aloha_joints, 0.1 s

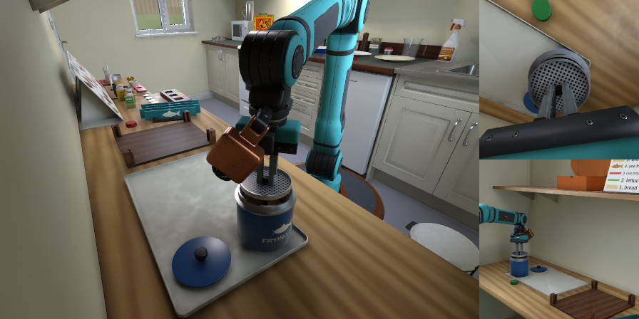R joints 0 4 97 0 78 -15, 700 1 156, 0 0 -100, -26 97 0, 13. Camera 1075 169 440, -74 -45 -51, -51 86 -2
[-0.002, 0.073, 1.701, 0.000, 1.360, -0.261, 0.11]

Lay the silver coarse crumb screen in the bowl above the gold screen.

[-0.001, 0.074, 1.712, 0.000, 1.349, -0.261, 0.00]
